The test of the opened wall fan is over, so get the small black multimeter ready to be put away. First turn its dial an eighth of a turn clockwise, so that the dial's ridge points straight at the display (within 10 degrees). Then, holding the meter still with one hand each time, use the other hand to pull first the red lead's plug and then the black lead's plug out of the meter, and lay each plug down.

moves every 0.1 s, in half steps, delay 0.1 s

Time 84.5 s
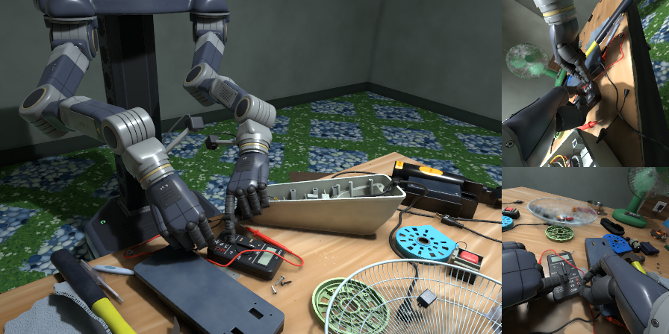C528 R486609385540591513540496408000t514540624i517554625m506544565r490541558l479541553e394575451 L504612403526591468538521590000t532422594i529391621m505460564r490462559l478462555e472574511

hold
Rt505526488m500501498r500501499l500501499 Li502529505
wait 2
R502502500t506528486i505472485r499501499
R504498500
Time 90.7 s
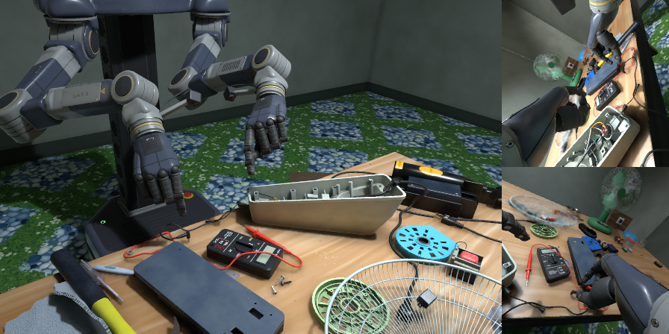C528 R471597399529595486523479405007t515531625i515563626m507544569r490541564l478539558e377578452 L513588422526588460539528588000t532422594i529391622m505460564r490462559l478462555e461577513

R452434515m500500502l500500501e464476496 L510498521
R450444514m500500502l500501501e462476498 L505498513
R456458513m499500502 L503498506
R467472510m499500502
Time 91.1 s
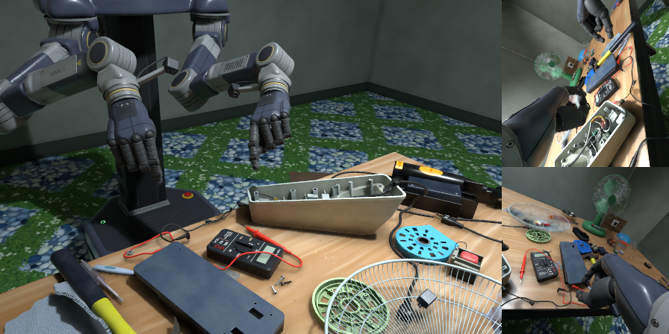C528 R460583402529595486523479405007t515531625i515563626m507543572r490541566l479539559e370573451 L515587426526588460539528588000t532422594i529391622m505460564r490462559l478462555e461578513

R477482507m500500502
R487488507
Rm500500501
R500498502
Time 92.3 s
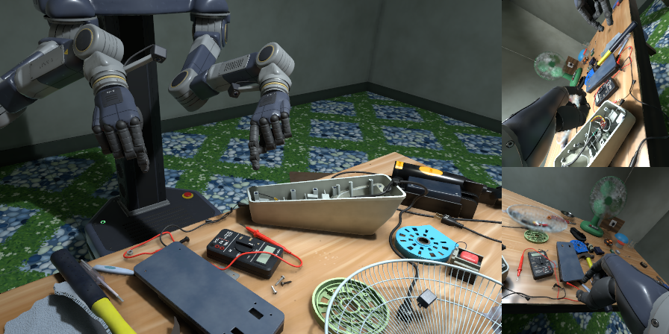C528 R456579403528595486523479405007t515531625i515563626m506543574r490541566l479539560e366571452 L515587426526588460539528588000t532422594i529391622m505460564r490462559l478462555e461578513

hold
hold
hold
hold
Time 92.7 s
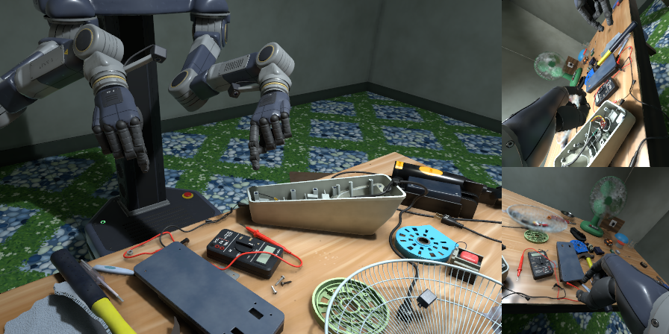C528 R456579403528595486523479405007t515531625i515563626m506543574r490541566l479539560e366571452 L515587426526588460539528588000t532422594i529391622m505460564r490462559l478462555e461578513

hold
hold
hold
hold
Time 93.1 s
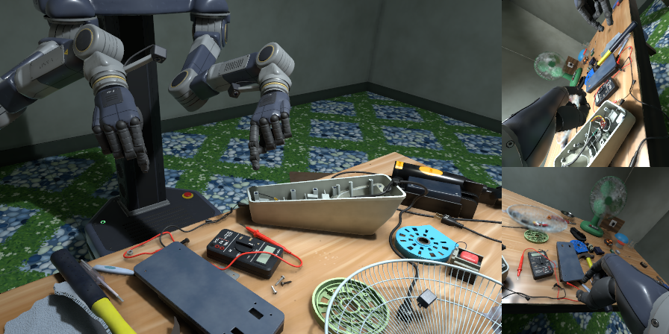C528 R456579403528595486523479405007t515531625i515563626m506543574r490541566l479539560e366572452 L515587426526588460539528588000t532422594i529391622m505460564r490462559l478462555e461578513

hold
hold
hold
hold
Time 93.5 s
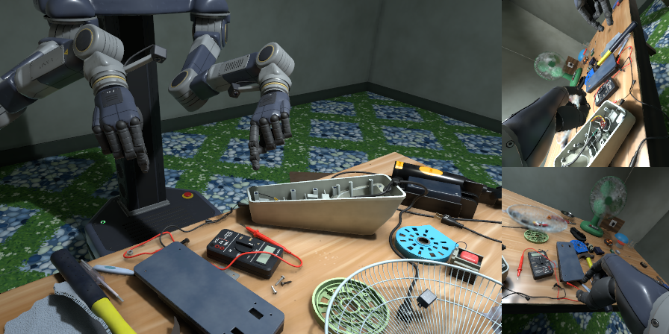C528 R456579403528595486523479405007t515531625i515563626m506543574r490541566l479539560e366572452 L515587426526588460539528588000t532422594i529391622m505460564r490462559l478462555e461578513

hold
hold
hold
hold
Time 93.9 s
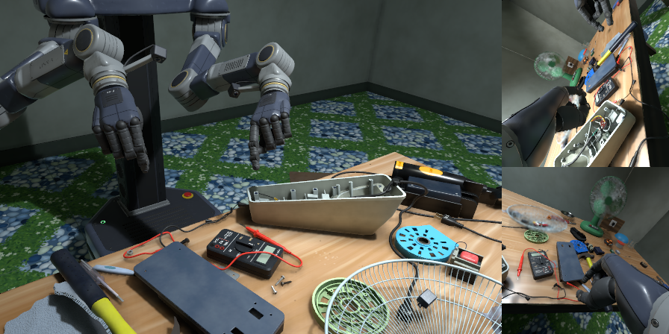C528 R456579403528595486523479405007t515531625i515563626m506543574r490541566l479539560e366572452 L515587426526588460539528588000t532422594i529391622m505460564r490462559l478462555e461578513

done
